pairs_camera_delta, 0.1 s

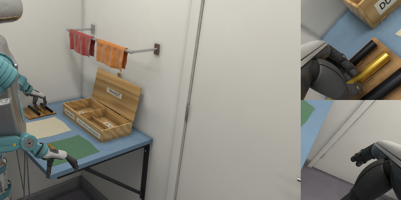R -386 312 1393, 7 91 42, 91 -22 34, 96, tips 15 -12 123, 21 106 124, 4 106 125. L -711 53 2060, -6 92 39, -73 22 -64, 12, tips 15 -34 123, 21 -61 125, 5 -61 125. Base. Camera 1675, 9 -93 -36

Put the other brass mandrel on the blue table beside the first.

R: position x=+0 y=+0 z=+0 | L: position x=+0 y=+0 z=+0 rotation rx=+0.0 ry=+0.0 rz=-0.1 grip=-12 thumb thumb_x=+3 thumb_y=-24 thumb_z=-10 index index_x=-1 index_y=+18 index_z=-7 middle middle_x=+0 middle_y=+10 middle_z=-4 | base forward=+0 left=+0 turn_left=+0.0
